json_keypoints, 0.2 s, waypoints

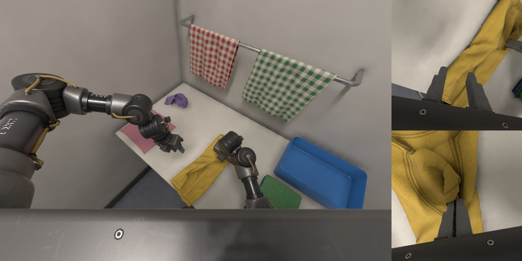R 431 -142 41, 11 -3 -99, -63 -77 -5, 2. L 425 81 146, 3 -35 -94, -31 -89 32, 32. Base. Head 0 56. Camera 122 0 758, 56 0 -83, 0 -100 0
{"right": {"points": [417.1, -138.8, 159.8, 437.8, -133.9, 41.2, 423.8, -150.9, 40.1]}, "left": {"points": [421.6, 122.8, 258.7, 416.7, 57.8, 154.7, 432.8, 104.3, 137.9]}, "base": [0.0, 0.0, 0.000], "head": [0.001, 0.977]}

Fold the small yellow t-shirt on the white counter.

{"right": {"points": [416.7, -138.5, 159.2, 437.6, -133.3, 40.6, 423.4, -150.7, 39.5]}, "left": {"points": [421.5, 122.9, 258.8, 416.6, 57.9, 154.7, 432.7, 104.3, 137.9]}}
